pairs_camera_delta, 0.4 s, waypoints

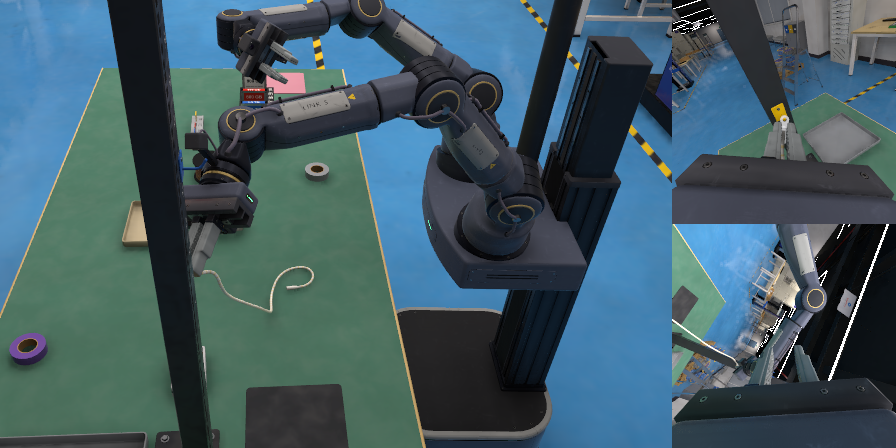R -95 -292 1251, 54 51 -66, 51 -83 -23, 30. L -194 56 891, -23 84 -48, -89 2 46, 7. Camera 975, 5 -78 -62

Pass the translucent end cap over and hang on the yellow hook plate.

R: position x=+0 y=+0 z=+0 rotation rx=+0.1 ry=+0.1 rz=+0.0 | L: position x=-1 y=+10 z=+3 rotation rx=-13.4 ry=-4.2 rz=-1.1 grip=-7
